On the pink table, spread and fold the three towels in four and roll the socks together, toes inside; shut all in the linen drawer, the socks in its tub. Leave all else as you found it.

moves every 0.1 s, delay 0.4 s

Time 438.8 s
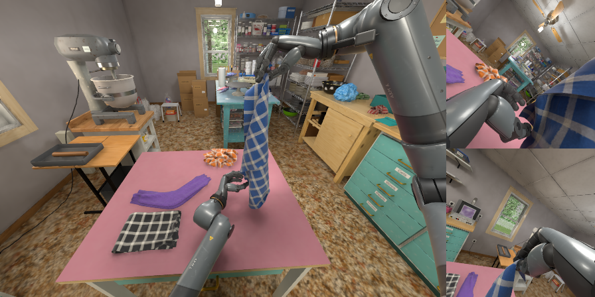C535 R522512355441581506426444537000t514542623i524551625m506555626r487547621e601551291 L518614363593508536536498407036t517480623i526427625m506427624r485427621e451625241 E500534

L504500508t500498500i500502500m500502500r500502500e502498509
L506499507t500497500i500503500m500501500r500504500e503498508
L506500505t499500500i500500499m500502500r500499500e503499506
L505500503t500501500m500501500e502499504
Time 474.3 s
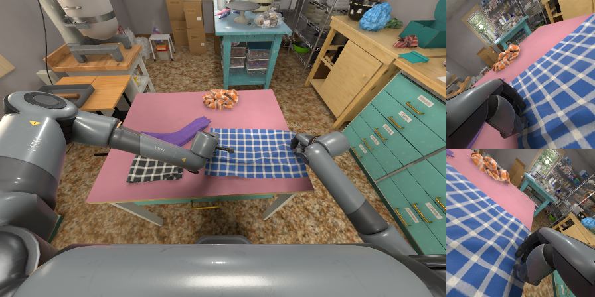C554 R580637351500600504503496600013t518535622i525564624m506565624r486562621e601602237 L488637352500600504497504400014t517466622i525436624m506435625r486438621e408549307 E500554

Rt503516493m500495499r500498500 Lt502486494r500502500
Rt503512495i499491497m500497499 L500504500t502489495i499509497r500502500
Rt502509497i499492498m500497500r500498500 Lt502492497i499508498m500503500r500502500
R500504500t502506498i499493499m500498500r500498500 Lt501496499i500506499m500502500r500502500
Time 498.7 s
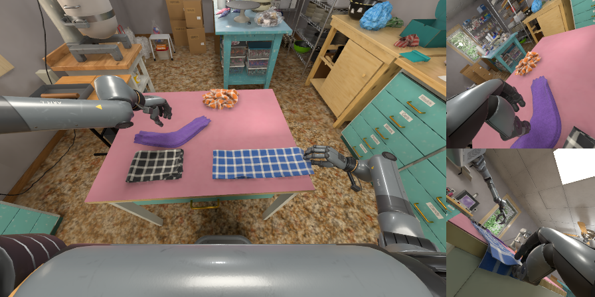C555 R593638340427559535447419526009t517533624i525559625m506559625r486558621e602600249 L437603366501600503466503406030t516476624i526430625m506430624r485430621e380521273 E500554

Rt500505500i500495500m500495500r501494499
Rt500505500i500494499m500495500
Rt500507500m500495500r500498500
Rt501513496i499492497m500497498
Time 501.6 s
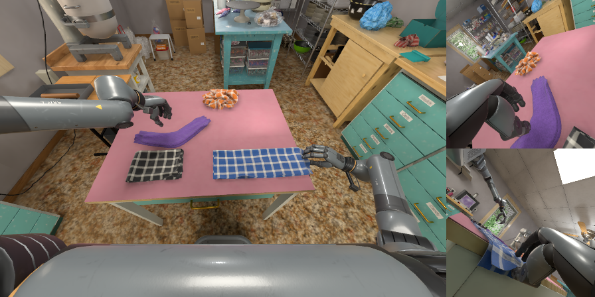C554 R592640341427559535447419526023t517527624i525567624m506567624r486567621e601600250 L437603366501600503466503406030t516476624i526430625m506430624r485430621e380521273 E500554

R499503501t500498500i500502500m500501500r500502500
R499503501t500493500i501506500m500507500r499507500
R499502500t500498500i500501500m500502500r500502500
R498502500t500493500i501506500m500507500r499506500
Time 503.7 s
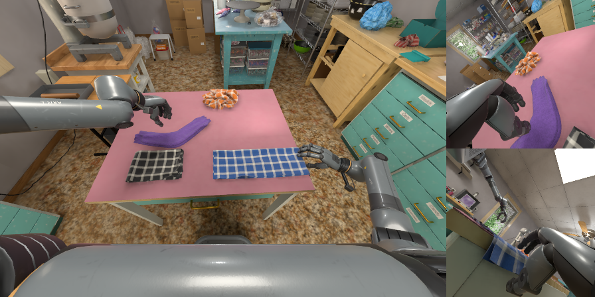C554 R590643342427559535447419526066t516506624i527588625m506588624r484588621e599601252 L437603366501600503466503406030t516476624i526430625m506430624r485430621e380521273 E500554

R494500500
R494500500
R495500500
R496500499
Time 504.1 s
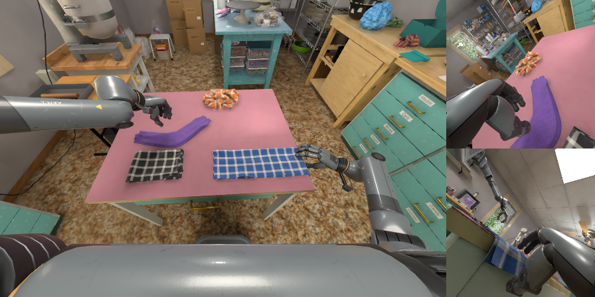C554 R588643342427559535447419526066t516506624i527588625m506588624r484588621e599602250 L437603366501600503466503406030t516476624i526430625m506430624r485430621e380521273 E500554

R497500499
R498500500
hold
hold
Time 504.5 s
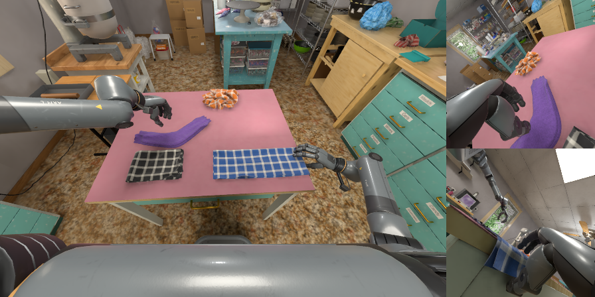C554 R585643342427559535447419526066t516506624i527588625m506588624r484588621e598603249 L437603366501600503466503406030t516476624i526430625m506430624r485430621e380521273 E500554

R501499500i500498500m500498500r500498500
R503498499t501506500i500496500r501494500
R503498499t501508500i500495500
R502498499t501509500i500495500m500498500r500495500
R502498499t500501500i500498500m500498500r500498500
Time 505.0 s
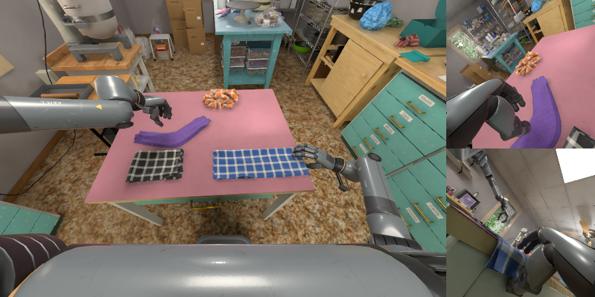C554 R584643342427559535447419526066t516505624i527588625m506588624r484588621e598603249 L437603366501600503466503406030t516476624i526430625m506430624r485430621e380521273 E500554

R503498499i500496500m500495500r500497500
R504498500m500495500
R505499500i500495500m500495500r500496500
R506499499t500499500m500495500
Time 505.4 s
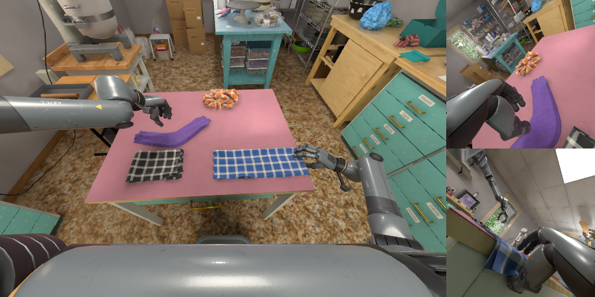C554 R586642342427559535447419526055t517513624i527582625m506586624r484582621e598603249 L437603366501600503466503406030t516476624i526430625m506430624r485430621e380521273 E500554

R505499499t500504500i500498500m500499500r500495500
R504498499t501516498i499493499m500497499
R504498499t500504500i500495500m500496500r500496500
R504498499t500504500r500497500
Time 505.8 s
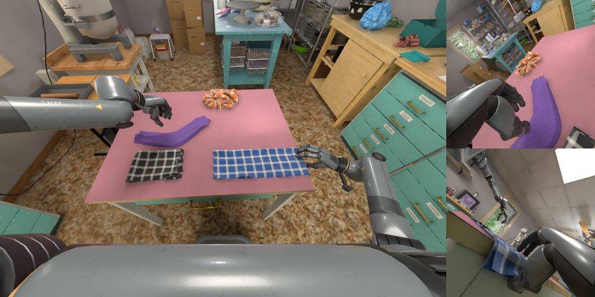C554 R588641341427559535447419526051t517511624i526578625m506580624r485578621e599602249 L437603366501600503466503406030t516476624i526430625m506430624r485430621e380521273 E500554

R504498500t499502501i500497501m500496501r500495500
R504498500i500497500m500495500
R504498499t500504500i500495500m500495500r500496500
R503497499t500505500m500495500r500497500
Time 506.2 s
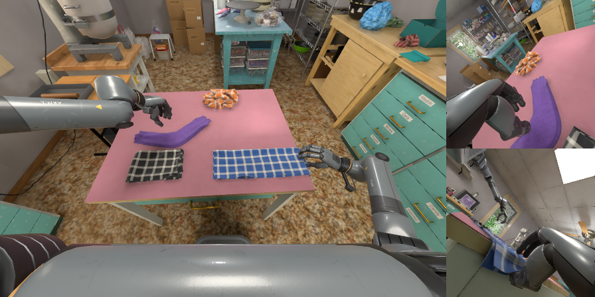C554 R590641341427559535447419526038t517520623i526572624m506576624r485573621e600601250 L437603366501600503466503406030t516476624i526430625m506430624r485430621e380521273 E500554

R503498499t501509498i500495499m500498499r500495500
R503498499t502519495i499490497m500495498r500495500
R502498499t500503500i500496500m500495500
R502498499t499498502m500497501r500498500
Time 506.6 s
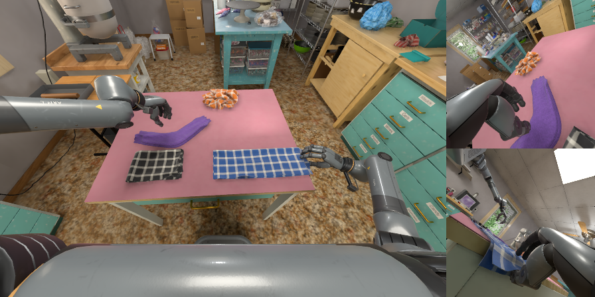C555 R591640341427559535447419526030t517523624i525568625m506570625r485568621e600601250 L437603366501600503466503406030t516476624i526430625m506430624r485430621e380521273 E500554

R502498499t499496502i500500501m500497501r500497500
R502498500t500501501i500498501m500496501r500497500
Rt501507498i500496499m500498499r500495500
R501499499t502518494i499490497m500495498r500495500
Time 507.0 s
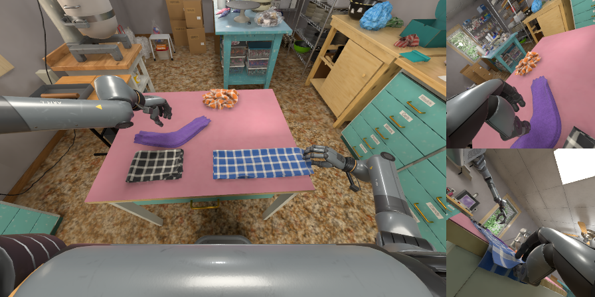C554 R592639340427559535447419526012t518534622i525561624m506565624r486563621e601600250 L437603366501600503466503406030t516476624i526430625m506430624r485430621e380521273 E500554

Rt499503500i500496500m500495500
R502500499m500497501r500495500
R502500499t499491502i500504501m500497501r500495500
Rt500494501m500495500r500495500
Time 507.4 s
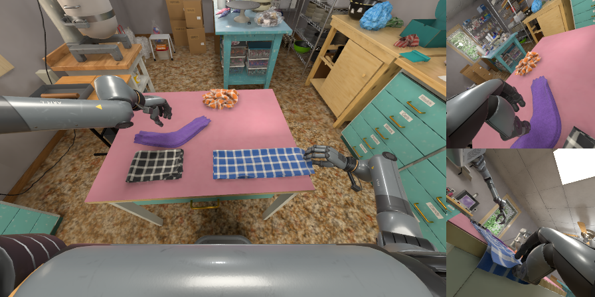C554 R593638340427559535447419526008t518536623i525559624m506561624r486559621e601600249 L437603366501600503466503406030t516476624i526430625m506430624r485430621e380521273 E500554

Rm500495500r500495500
Rm500495500r500495500
Rm500495500
Rt500503500i500499500m500499500r500501500
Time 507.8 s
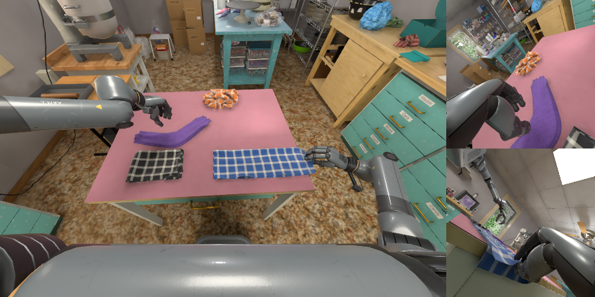C554 R594638340427559535447419526006t517535623i524558624m506556625r487553621e601600250 L437603366501600503466503406030t516476624i526430625m506430624r485430621e380521273 E500554

Rt502516495i499491497m500497497
Rt503528489i499484494m500493496r500501500
Rt504531485i499482492m500491495
Rt503527486
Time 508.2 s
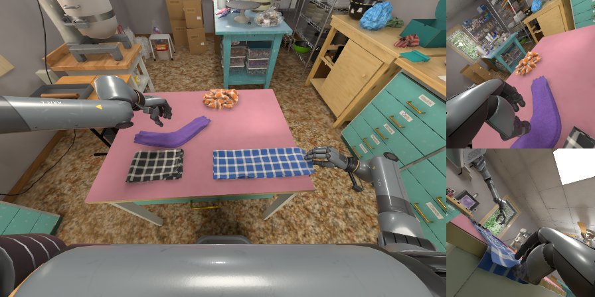C554 R594638340427559535447419526006t517533623i525560625m506550625r487548621e601600250 L437603366501600503466503406030t516476624i526430625m506430624r485430621e380521273 E500554

Rm500491495r500499500
hold
hold
Rt503524488i499486494m500492496
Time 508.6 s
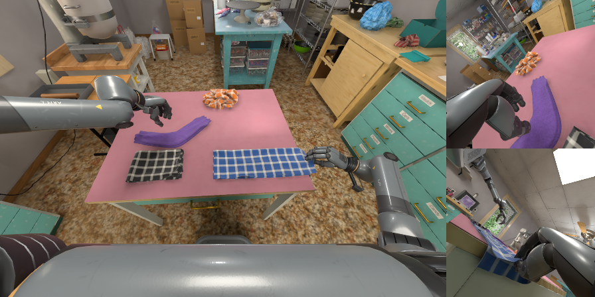C554 R594638340427559535447419526000t518543621i524554623m506549624r487549621e601600250 L437603366501600503466503406030t516476624i526430625m506430624r485430621e380521273 E500554

R499500501t501513495i499492497m500498498r500504500
Rt499497501i500502501m500508501r499508500
R499500501t499493502i500504501m500509500r499510500e503498500
R499500501t499486502i501509501m500514500r499510500
R499501500t500492502i500504501m500505501r500504500
Rt500492501i501506501m500506501r499507500
R499501501t500497500i500502500m500502500r500504500
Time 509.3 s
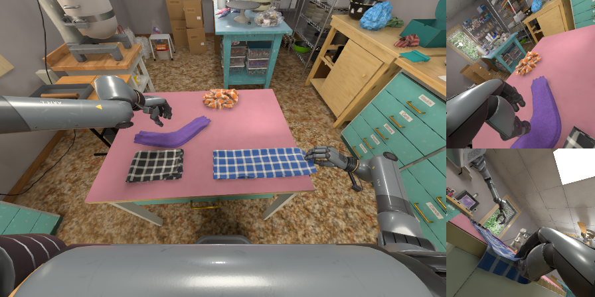C554 R594638340427559535447419526000t517541622i524556624m506554624r487554621e602600250 L437603366501600503466503406030t516476624i526430625m506430624r485430621e380521273 E500554

R499501501t500493500i501507500m500507500r499508500
R499502501t500499500i500501500m500501500r500501500
Rt500495500i500505500m500505500r500505500
R499502501t500499500i500501500m500501500r500501500
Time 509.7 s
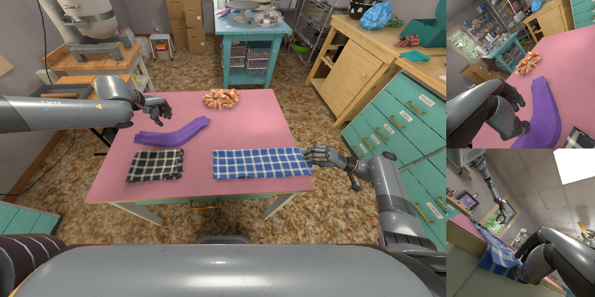C554 R593638340427559535447419526017t517530624i525563625m506563625r486563621e602600250 L437603366501600503466503406030t516476624i526430625m506430624r485430621e380521273 E500554

R499503500t500493500i501507500m500507500r499507500
R499503500t500499500i500501500m500501500r500501500
R499503499t500494500i501506500m500506500r499506500
R498503497t500499500i500501500m500501500r500501500
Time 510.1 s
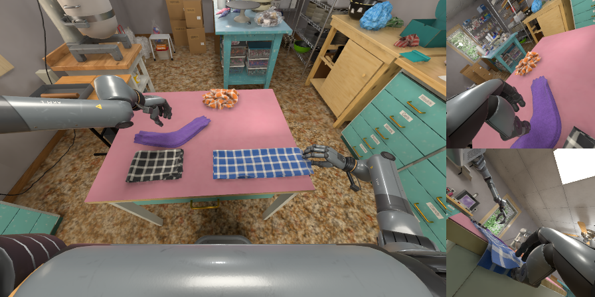C554 R593639341427559535447419526026t517526624i525568625m506568625r486568621e601600251 L437603366501600503466503406030t516476624i526430625m506430624r485430621e380521273 E500554

R498503495t500494500i501506500m500506500r499506500
R499503494t500499500i500501500m500501500r500501500
R499503493t500494500i501506500m500506500r499506500
R498502491t500499500i500501500m500501500r500501500
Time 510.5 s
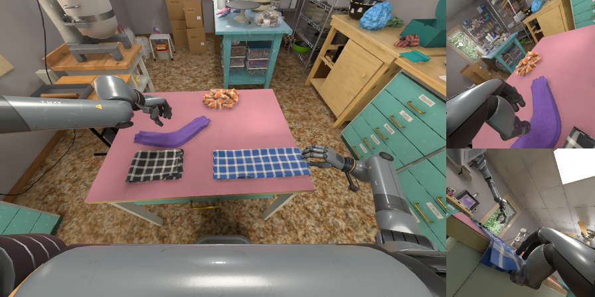C555 R592641341427559535447419526035t517521624i526573625m506573625r485573621e601600250 L437603366501600503466503406030t516476624i526430625m506430624r485430621e380521273 E500554

R497501490t500493500i501506500m500506500r499506500
R497501488t500491500i501508500m500508500r499508500
R497501485
R496501482
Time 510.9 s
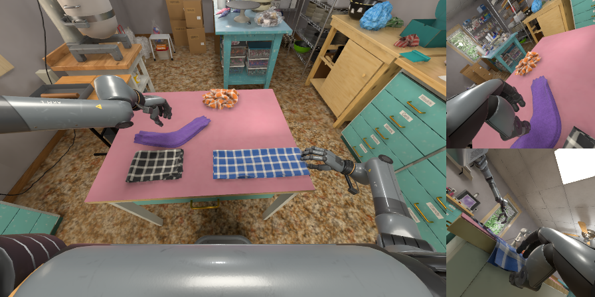C554 R592642338427559535447419526044t517517624i526577625m506578625r485577621e601601247 L437603366501600503466503406030t516476624i526430625m506430624r485430621e380521273 E500554

R494500482
R493499485
R494500490
R495500494
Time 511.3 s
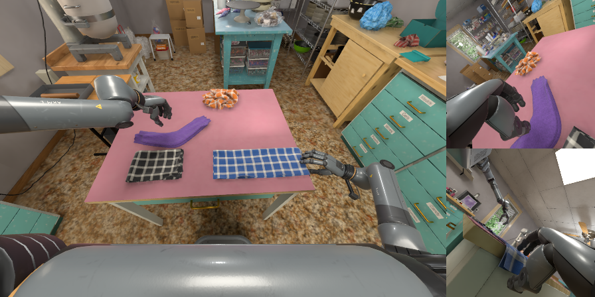C555 R590643332427559535447419526060t517509624i527585625m506585625r484585621e600602239 L437603366501600503466503406030t516476624i526430625m506430624r485430621e380521273 E500554

R496500497
R498500498
hold
hold
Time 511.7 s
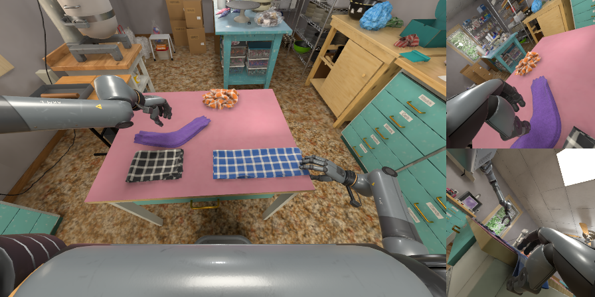C554 R587642326427559535447419526061t517508624i527585625m506586625r484586621e599603234 L437603366501600503466503406030t516476624i526430625m506430624r485430621e380521273 E500554

R500500500
hold
Rt500502500i500498500m500498500r500498500
R500499501t500504500r500495500
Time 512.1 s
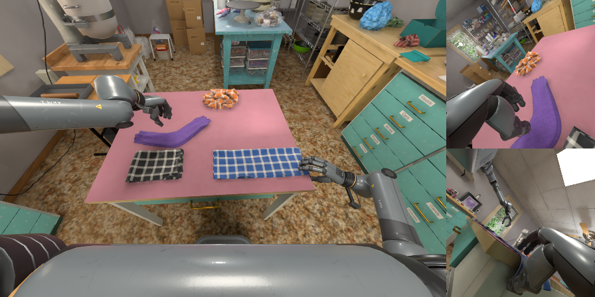C554 R587642325427559535447419526061t517508624i527585625m506586625r484586621e599603233 L437603366501600503466503406030t516476624i526430625m506430624r485430621e380521273 E500554

R501499502t500501500i500499500m500498500r500498500
R502498503t500503500i500499500r500496500
R502498503t501513499i499493499m500495499r500496500
R503498502t500504500i500496500m500495500r500497500
R504497502t500503500i500495500m500495500r500496500
R504497502t500501500i500498500m500499500r500495500
R504497502t500510498i500494499m500498499
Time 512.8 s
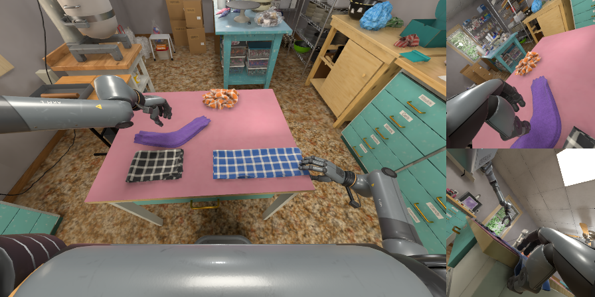C554 R587642326427559535447419526056t517511624i527583625m506584625r484581621e599603234 L437603366501600503466503406030t516476624i526430625m506430624r485430621e380521273 E500554

R503496502t500503500i500496500m500496500
R502496502t500507499i500495500m500496500r500496500
R502496502t500499501i500499501m500499501r500498500e504496501
R502496502t500502500i500496500m500495500r500496500
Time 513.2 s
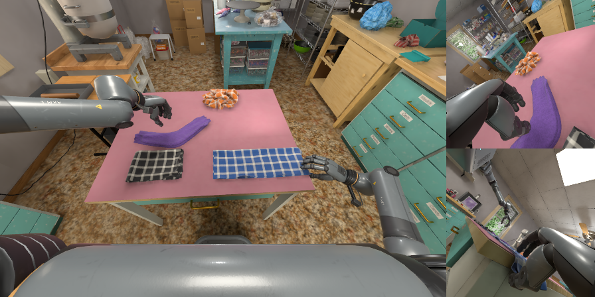C554 R589641327427559535447419526044t517518624i526577625m506579624r485576621e600602235 L437603366501600503466503406030t516476624i526430625m506430624r485430621e380521273 E500554

R502496502
R502496503t500503500i500496500m500495500r500496500
R501497505t500504500i500497500m500499500r500495500
R500498507t501512497i499493498m500497499r500495500
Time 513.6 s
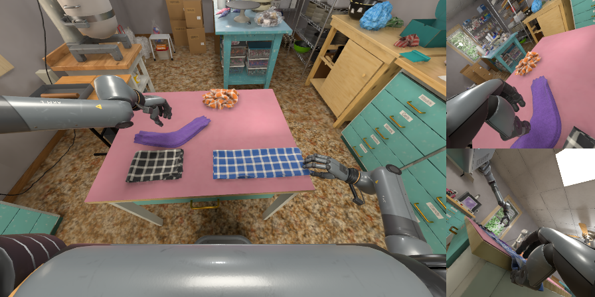C554 R590639328427559535447419526035t517523623i526573625m506575625r485572621e601601236 L437603366501600503466503406030t516476624i526430625m506430624r485430621e380521273 E500554

R500498508t499500500i500499500m500499500r500499500
R500498509t500505499i500496499m500497499r500497500
R499499509t499495502i500502501m500499501r500502500
R499499509t500497501
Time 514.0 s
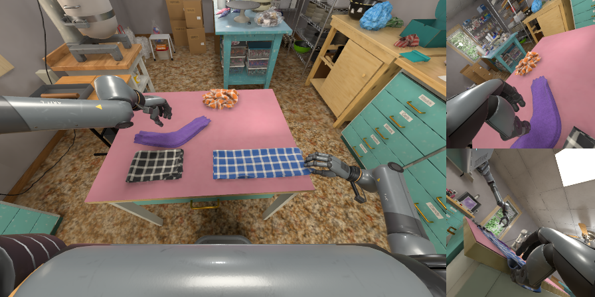C554 R590638330427559535447419526026t517526623i525568625m506570625r486567621e601601237 L437603366501600503466503406030t516476624i526430625m506430624r485430621e380521273 E500554

R499498508i500503501
R500499507
R500499506
R500500505
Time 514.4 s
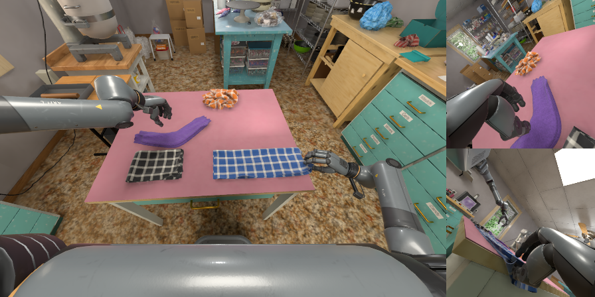C554 R590637334427559535447419526022t517529623i525566624m506568624r486566621e601601241 L437603366501600503466503406030t516476624i526430625m506430624r485430621e380521273 E500554

hold
hold
hold
hold
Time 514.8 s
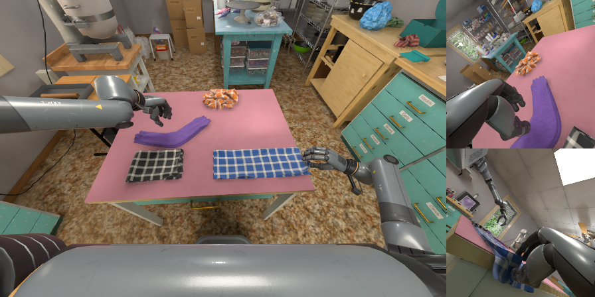C554 R590636337427559535447419526025t517526624i525568625m506568625r486568621e601601244 L437603366501600503466503406030t516476624i526430625m506430624r485430621e380521273 E500554

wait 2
R503499498t500499500r500501500 L504500497500502500500
R506499495t500498500i500502500m500501500r500502500 L509500493499505500500i500501500m500501500r500501500
R510500493 L514501489499509501500
R512500492t500498500m500502500 L519502486498511501500t501499500i500499500m500499500
R513500494i500501500r500501500 L522503485498513501500t501500500i500501500m500501500
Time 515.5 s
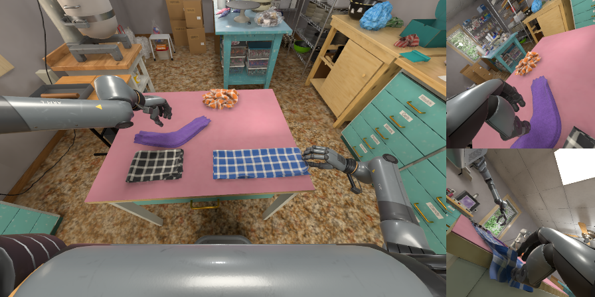C555 R590637337427559535447419526025t517526624i525568625m506568625r486568621e601601244 L437603365501600503466503406030t516476624i526430625m506430624r485430621e380521273 E500554

R514499497500500499500 L525504483498515501500
R514496499499501497500 L526505483498515501500i500501500m500501500e506495508
R513492501497502494500 L526506483499515500500e508494510
R512489502495504492500 L526507483499515500500e507497511
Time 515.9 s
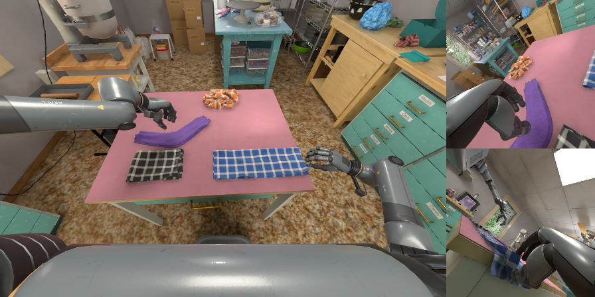C554 R595636334427559535447419526029t517524624i526569625m506569625r485570621e603600244 L444604360500600500453500412029t517476624i526430625m506430624r485431621e381520274 E500554

R511487503495505491500 L526508484499515501500e508499513
R509485503495505490500 L526509484499514501500e510499515
R506484504494505490500 L526510485499514501500
R502483505495505491500e511486484 L524510486499515501500
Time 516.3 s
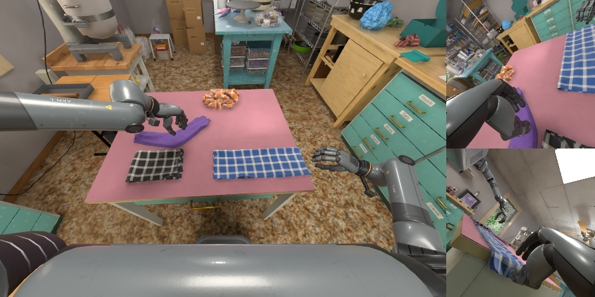C555 R601634334432565535443424530030t517524624i526570625m506570625r485570621e606596241 L455606353499600499433498425028t517476624i526431625m506431624r485431621e384518278 E500554

R499483505495506491500 L523511487499515501500
R497482506495507492500 L522511488499515501500
R497480508495507492500 L521511488499515501500
R497478509494507492500 L521512488499515501500
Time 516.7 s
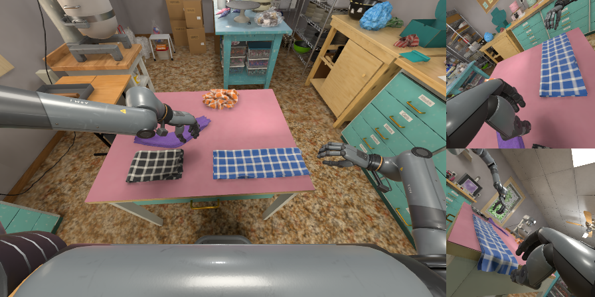C554 R605628336445577534435436541030t517524624i526570625m506570625r485570621e610591235 L467611346496600498418496442028t517476624i526431625m506431624r485431621e388518285 E500554

R496478510494508492500 L521513488499514502500
R494477512494509492500 L519514490499514502500e518504518
R493475513493509491500e514470500 L517515491500513501500e516506516
R492475514492509491500e515467504 L515515491500511500500e512509513
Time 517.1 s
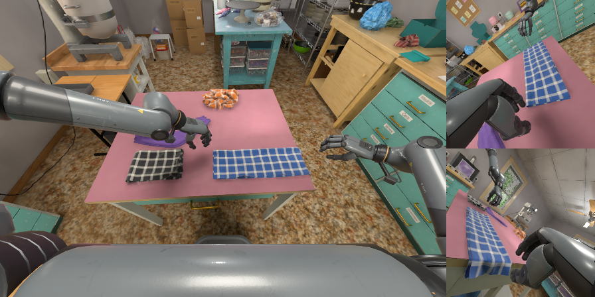C554 R604620339459586531432448553030t517524624i526570625m506570625r485570621e615584230 L477616340494600497407493463028t517476624i526431625m506431624r485431621e395519293 E500554

R490477515493510492500e513468508 L512515493500510500500e510510511
R489480515494510494500 L508514495500508499500e509509509
R490483513495509495500 L506512496500505499500e507508507
R493487510496506497500 L504509497500503500500e505507505
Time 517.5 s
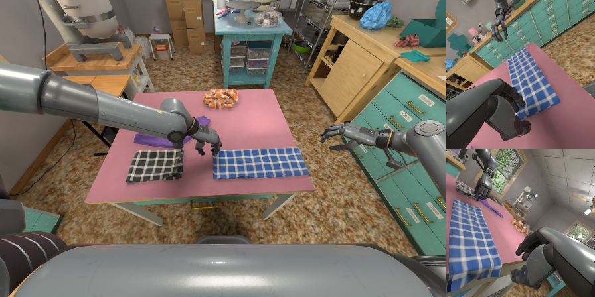C554 R602610344475593526434464566030t517524624i526570625m506570625r485570621e621572230 L485622336491600498402491483028t517476624i526431625m506431624r485431621e402522300 E500554

R495491507497504498500 L503506498500502500500
hold
R499499500500501499500
L500500500
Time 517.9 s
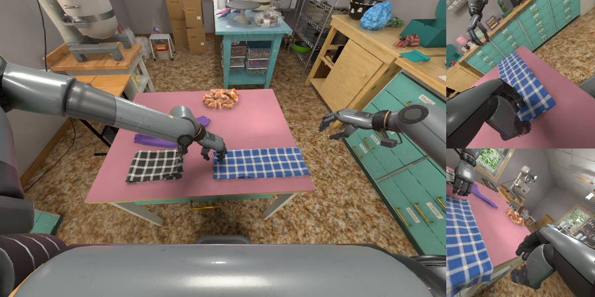C555 R598602349486597519442477578030t517524624i526570625m506570625r485570621e624561235 L488628333491600499401491494028t517476624i526431625m506431624r485431621e405525303 E500554

hold
R500500500 Lt500498500i500502500m500502500r500502500
L500504500t500495499m500501500
L500509499t500498500m500501500
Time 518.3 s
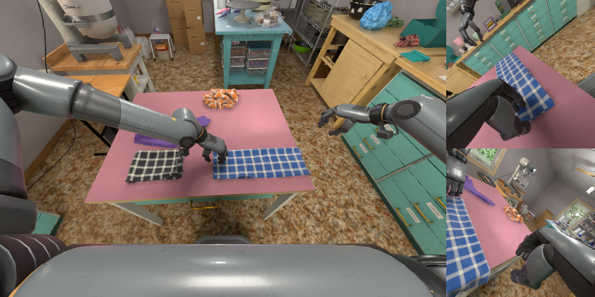C555 R597600351488598517444479580030t517524624i526570625m506570625r485570621e625559236 L489629333491600499401491495028t517476624i526431625m506431624r485431621e405526303 E500554

L500511499500501500500t500495499i500502500m500501500
L501511498t500501500i500500501
L501509499i500499500
L500507499i500499500
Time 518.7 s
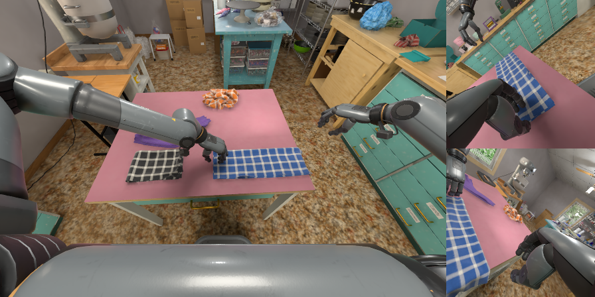C554 R597600351488598517444479580030t517524624i526570625m506570625r485570621e625559236 L489631333491600499401491495024t517473623i525433625m506432624r486432621e406527304 E500554

L500505499
L500504499
L500504499
L499503500m500499500
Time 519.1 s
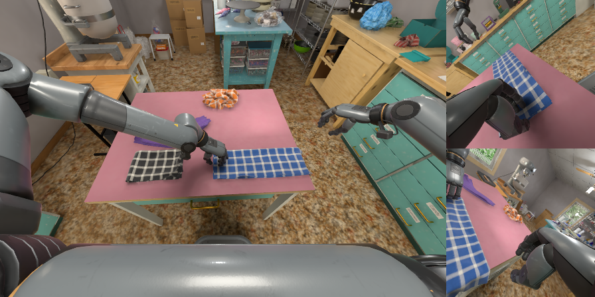C555 R597600351488598517444479580030t517524624i526570625m506570625r485570621e625559236 L489635333491600499400491496023t517473623i525433625m506433624r486433621e407529305 E500554

L499502500
hold
Lm500499501
hold
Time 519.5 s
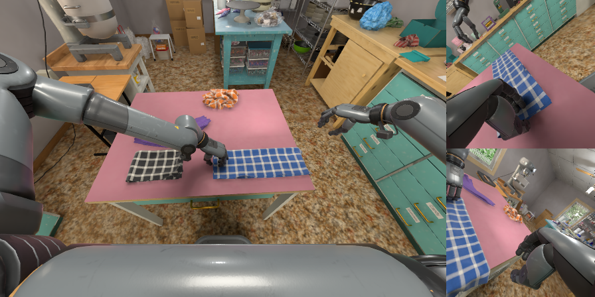C554 R597600351488598517444479580030t517524624i526570625m506570625r485570621e625559236 L490636333492600499400492496023t517473623i525434624m506434624r486433621e407530306 E500554

Li500498501m500499501
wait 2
L500501500500500501500i500497500
L502501500m500498500
L504502500500499501500
L505501500
L505501500m500498501
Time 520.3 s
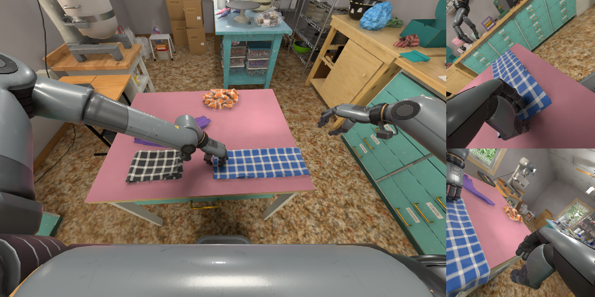C554 R597600351488598517444479580030t517524624i526570625m506570625r485570621e625559236 L490636333491600499400491496024t517473623i525434625m506433625r486433621e407529305 E500554

L505501500i500496501
L505501500
L504502500
Li500496501
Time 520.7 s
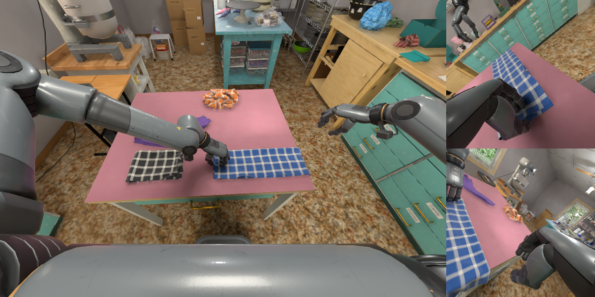C554 R597600351488598517444479580030t517524624i526570625m506570625r485570621e625559236 L492636333491600499401491495024t517473623i525434624m506433624r486433621e409529306 E500554

hold
hold
L501502500500501499500
L501502500500501497500i500495502m500497501
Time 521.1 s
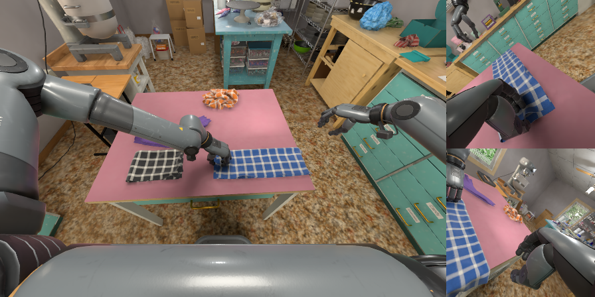C554 R597600351488598517444479580030t517524624i526570625m506570625r485570621e625559236 L493636333491600499401491495023t517473623i525434624m506433624r486433621e410530307 E500554

L501503500500500496500
L501503500500500495500
L501503500500500495500i501493501
L501503500500500495500
L501502500500500496500
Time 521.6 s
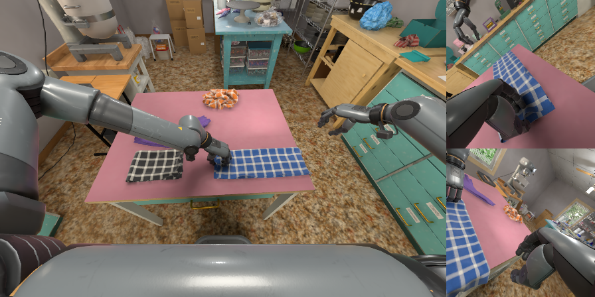C554 R597600351488598517444479580030t517524624i526570625m506570625r485570621e625559236 L494636333495600500400495495023t517473623i525435625m506433624r486433621e408531306 E500554

L501502500500500497500
Lm500499501
L500503500
hold
